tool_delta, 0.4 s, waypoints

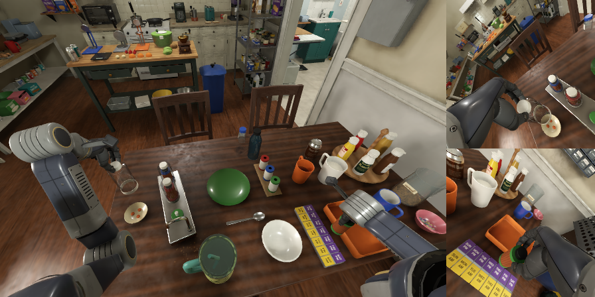R 437 611 248, 0 100 0, 94 0 35, 34, tips 15 23 124, 23 72 126, 5 71 125, -10 43 56, -22 42 51. L -359 442 364, 0 100 0, 17 0 -99, 24, tips 14 -27 124, 22 -66 125, 5 -65 125, -10 -43 56, -22 -42 51. Base. Camera 777, 0 71 70, 100 0 0

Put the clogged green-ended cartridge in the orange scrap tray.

R447602513499500547485t505542481i497474492m500478491r500500500l500500500 L500500500500500500485t503459481i499524490m501520491r500501500l501501501 B500500500
